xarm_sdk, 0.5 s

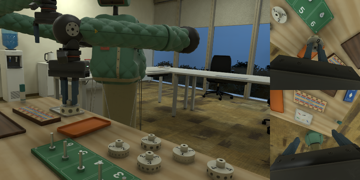R 618 -171 314, 0 0 -100, 0 -100 0, 110. L 939 71 128, 1 0 -100, 0 -100 0, 19. Camera 1548 356 286, -97 -14 -18, -14 99 4
right.set_servo_cartesian([618.2, -170.6, 313.5, 180.0, 0.1, 0.0])
right.set_gripper_position(850)
left.set_servo_cartesian([939.1, 70.9, 127.6, -179.9, -0.5, 0.0])
left.set_gripper_position(147)

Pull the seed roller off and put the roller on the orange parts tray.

right.set_servo_cartesian([618.3, -170.6, 313.9, 179.9, 0.0, 0.0])
left.set_servo_cartesian([842.0, 77.6, 87.1, -180.0, 0.1, 0.0])
left.set_gripper_position(0)
